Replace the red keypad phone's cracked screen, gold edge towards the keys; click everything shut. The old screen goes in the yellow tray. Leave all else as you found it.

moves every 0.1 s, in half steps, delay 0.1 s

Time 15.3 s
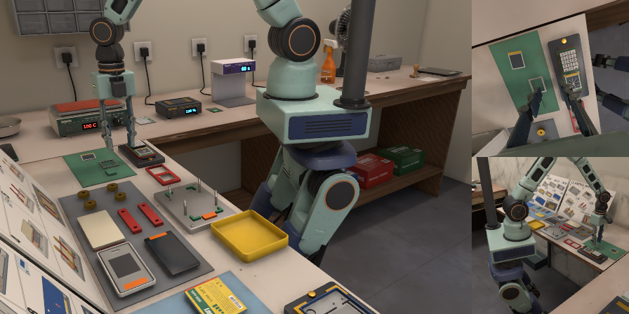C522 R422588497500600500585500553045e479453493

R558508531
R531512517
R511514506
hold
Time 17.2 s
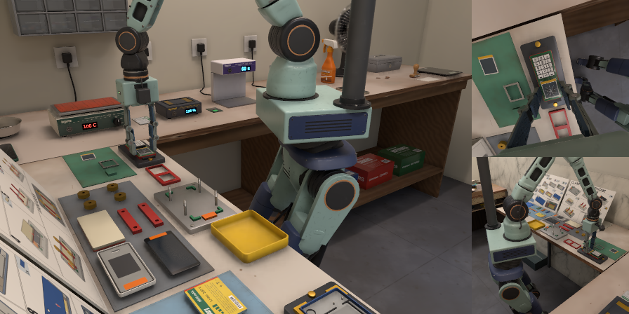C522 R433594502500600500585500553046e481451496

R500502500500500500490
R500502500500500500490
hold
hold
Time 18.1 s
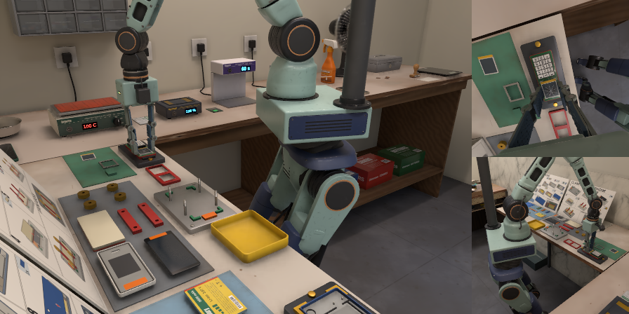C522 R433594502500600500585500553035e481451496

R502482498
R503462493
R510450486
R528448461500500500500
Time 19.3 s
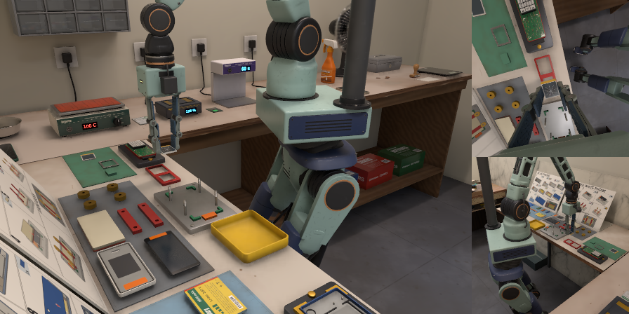C522 R458581466500600501585500553035e507440485

R560500411
R560500411
R562500410
R560500413
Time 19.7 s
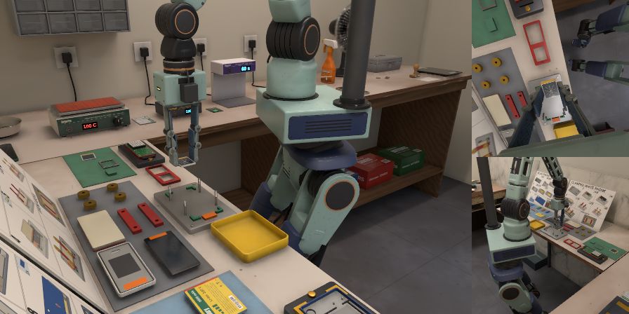C522 R471581446500600501585500553035e512441479

R560500413
R560500411
R560500413
R560500413
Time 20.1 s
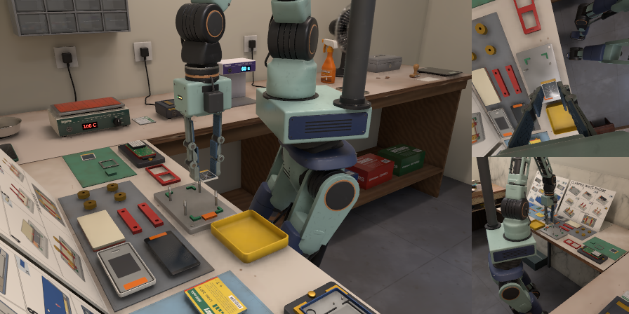C522 R482581430500600501585499553035e515442473

R560500411
R560504413
R559512415
R549530429496500499500
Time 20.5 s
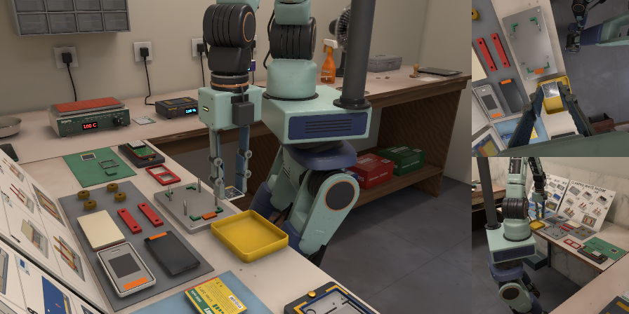C522 R497582408500600501585499553035e521447461

R536546449
R518544473
R507530491
R500516498
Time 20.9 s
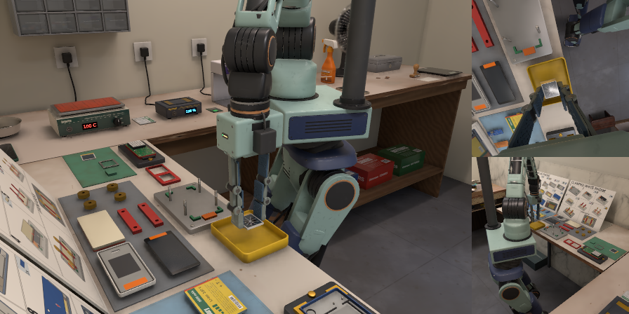C522 R502590401500600500585500553035e521452454

hold
hold
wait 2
R500508500
R500518502
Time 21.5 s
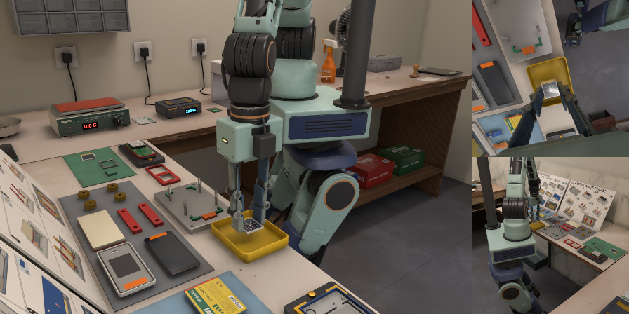C522 R501591401500600500585500553035e521453452

R500528502
R500532502
R500526500
R500516500
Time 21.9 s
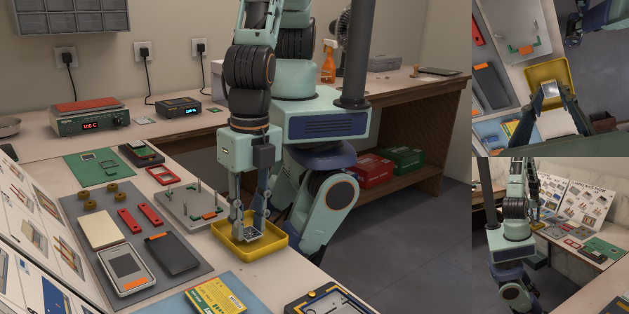C522 R502597401500600500585500553035e519456449

hold
R500500500500500500510
R500500500500500500506
hold
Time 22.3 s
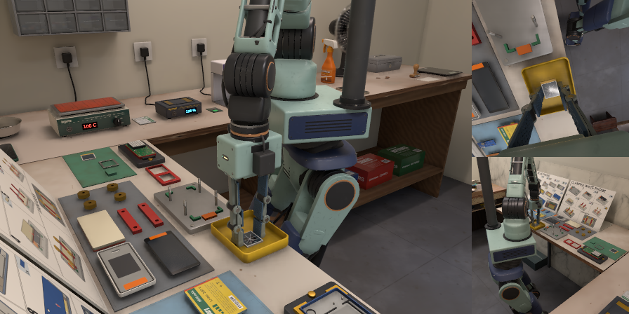C522 R502599401500600500585500553037e519456448

hold
hold
hold
R500486500
R498466500e502482522
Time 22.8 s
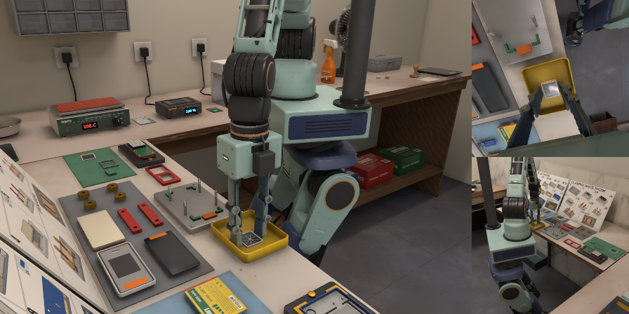C522 R501598401500600500585500553041e519456449

R491440508e503468540
R481426519500500500506e503460554
R456434542500502500500e492462560
R435452562502502500500
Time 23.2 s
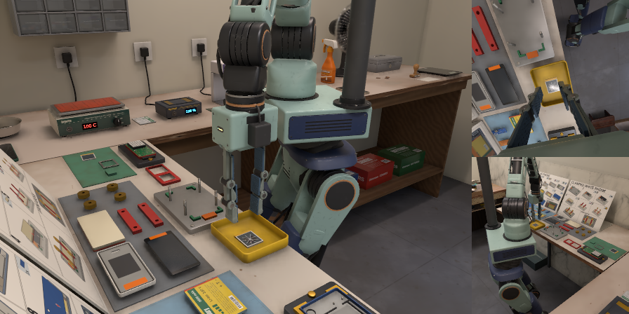C522 R498585404500600499585500553043e520450456

R423476574502502500500
R418494577
R418502577
R418500577502502502500
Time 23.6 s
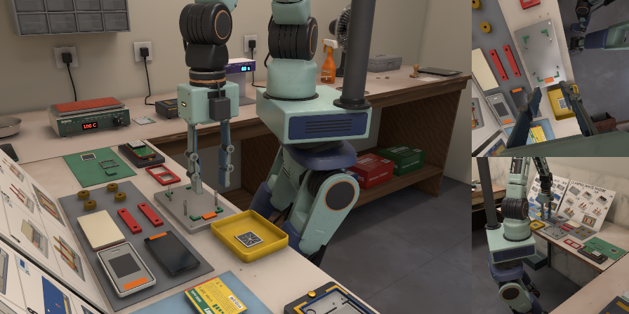C522 R480581422501600499585500552047e513444469

R416500579
R418500579500502500500
R416500579500502500500
R416500579502504502500
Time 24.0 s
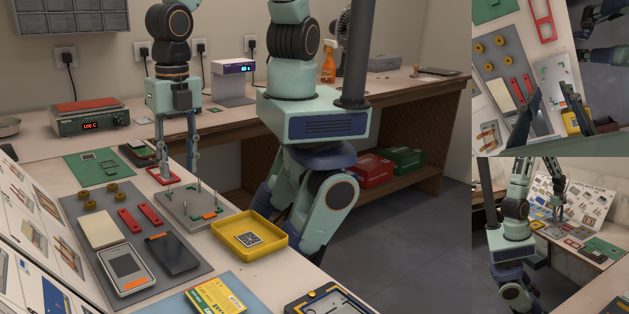C522 R462581439501600499586500551047e506444475

R418500579
R420500577
R416500579500502500500
R416500579
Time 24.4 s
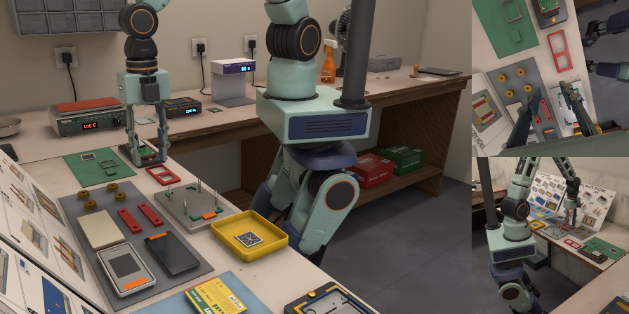C522 R444581456501600500587500549047e498446480

R418500577500502502500
R420500577502504502500
R420500577
R418500577
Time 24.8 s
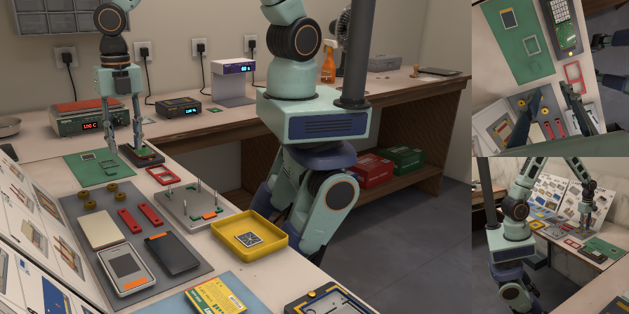C522 R426581473501600500588499548047e488449485

R416500581500502502500
R418502579
R418502577500502502500
R419504575
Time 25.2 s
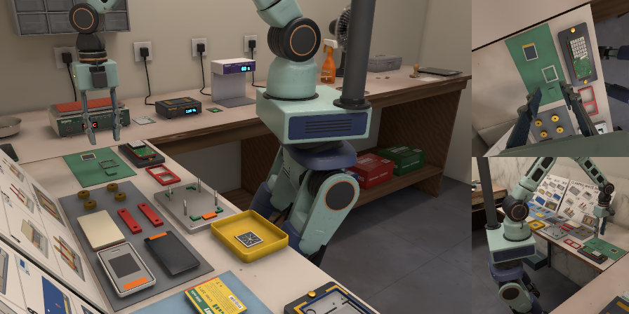C522 R408581490500600500589500547047e477456492

R425522572500502502500
R434544564
R456558542500502500500
R477560520
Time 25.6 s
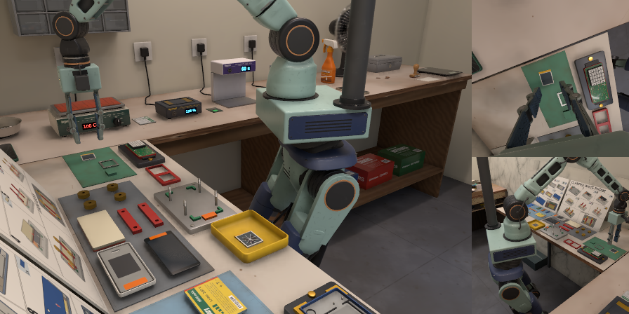C522 R395589503501600499589499545047e465467497

R493544505
R500524498
R502510498
hold
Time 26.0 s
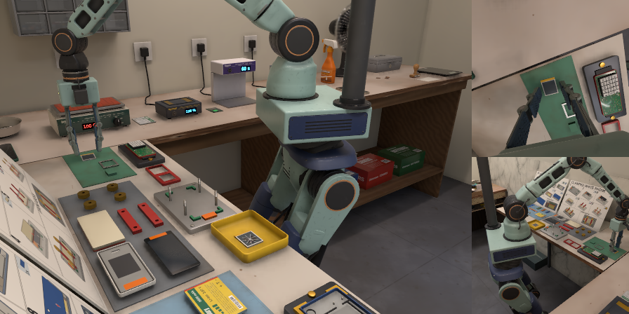C522 R394596504501600499589500545047e462471498

R500500500
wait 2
R498502500
R498504498
R498508498
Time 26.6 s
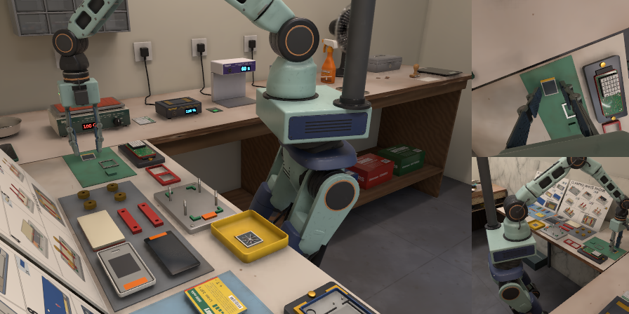C522 R393596504500600500589500545047e461471497

R498510498
R498514498
R498514500
R500510500
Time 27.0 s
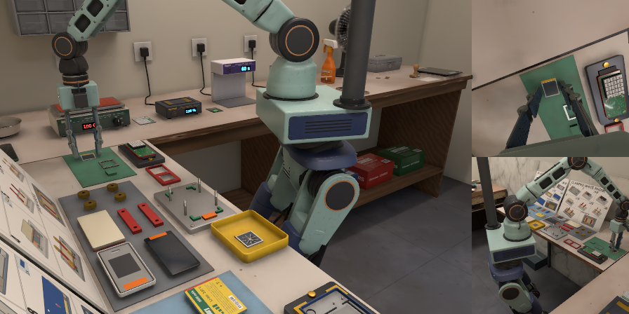C522 R393598504500600500589500545047e461472497

R500504500
hold
R500502500500500500482
hold
